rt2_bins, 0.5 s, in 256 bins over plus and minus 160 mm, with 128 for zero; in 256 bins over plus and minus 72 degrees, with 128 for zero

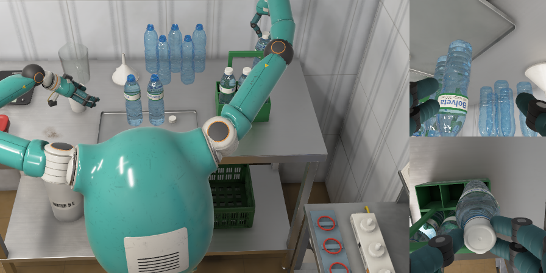R 482 -510 335, 0 1 -100, -18 -98 -1, 20, tips 0 -19 144, 12 19 146, -12 17 145. L 439 148 184, 28 -66 -69, 92 40 -2, 73, tips 0 45 145, 12 -45 146, -12 -44 146. Base. Camera -1000 69 1384, 68 -17 -71, -21 -98 3

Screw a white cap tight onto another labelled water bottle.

0 124 130 121 126 130 128 244 128 127 129 128 128 128 128 127 127 128 128 128 128 128 128 107 128 128 128 128 128 128 128 128 128 128 128 128
